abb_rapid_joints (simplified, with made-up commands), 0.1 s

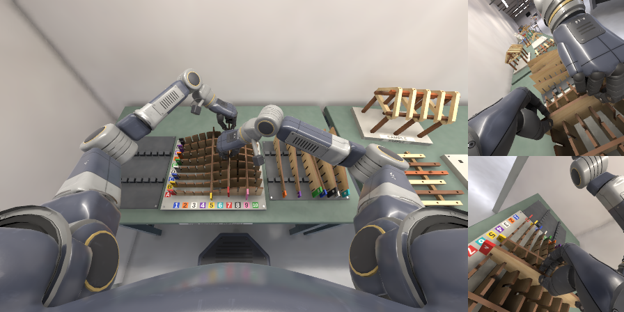R joints 32 65 -85 100 74 -60 -30, 432 22 155, 17 2 -99, 1 100 2, 1, tips 15 38 124, 24 54 124, 6 54 125, -10 43 56, -22 42 51. L joints 19 71 -72 54 102 -76 -61, 559 22 164, -7 -7 -99, 0 100 -7, 0, tips 15 -39 123, 16 -54 125, 6 -45 63, -10 -43 56, -22 -42 51. Torso joints 673. Base. Head 0 57. Camera 103 0 665, 54 0 -84, 0 -100 0
T_ROB_R: MoveAbsJ [31.9,64.6,-85.0,99.6,74.4,-60.3,-29.8], v10, fine, tool0;
T_ROB_R: g_MoveTo 0.9;
T_ROB_R: Set_thumb [15.4,38.3,123.7];
T_ROB_R: Set_index [23.8,54.0,124.5];
T_ROB_R: Set_middle [5.6,54.3,124.6];
T_ROB_R: Set_ring [-10.1,43.0,55.7];
T_ROB_R: Set_little [-21.9,41.9,51.2];
T_ROB_L: MoveAbsJ [19.2,71.3,-71.5,54.5,101.5,-75.5,-60.8], v10, fine, tool0;
T_ROB_L: g_MoveTo 0.0;
T_ROB_L: Set_thumb [15.4,-39.2,123.4];
T_ROB_L: Set_index [16.5,-54.3,124.9];
T_ROB_L: Set_middle [6.2,-45.2,62.6];
T_ROB_L: Set_ring [-10.0,-42.6,55.7];
T_ROB_L: Set_little [-22.1,-41.7,50.6];
Set_torso [673.5];
Set_base [0.0,0.0,0.0];
Set_head [0.1,57.3];

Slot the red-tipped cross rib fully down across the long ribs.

T_ROB_R: MoveAbsJ [32.5,62.8,-86.4,99.0,73.0,-59.1,-30.9], v100, fine, tool0;
T_ROB_R: g_MoveTo 0.3;
T_ROB_R: Set_thumb [18.1,55.0,117.3];
T_ROB_R: Set_index [21.8,45.9,121.5];
T_ROB_R: Set_middle [5.3,46.6,121.0];
T_ROB_R: Set_ring [-10.2,43.3,55.6];
T_ROB_R: Set_little [-21.5,41.9,51.2];
T_ROB_L: MoveAbsJ [19.0,69.7,-71.8,53.6,100.6,-74.6,-62.3], v150, fine, tool0;
T_ROB_L: Set_thumb [17.0,-56.2,116.2];
T_ROB_L: Set_index [19.1,-37.2,117.4];
T_ROB_L: Set_middle [6.2,-45.1,62.4];
T_ROB_L: Set_ring [-10.5,-42.1,56.3];
T_ROB_L: Set_little [-21.5,-41.8,51.3];
Set_base [0.2,-0.2,0.0];
